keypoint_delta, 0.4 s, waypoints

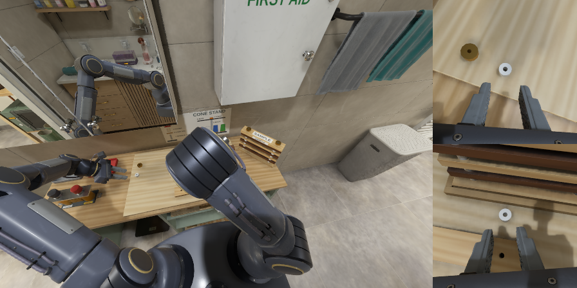R -13 670 353, -26 82 51, 89 0 45, 27. L -480 674 367, 51 82 26, 46 0 -89, 34. Base. Camera 743, 0 76 65, 100 0 0

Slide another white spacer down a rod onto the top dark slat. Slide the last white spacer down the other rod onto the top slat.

R482524536501501501502501500 L536522519 B500500500
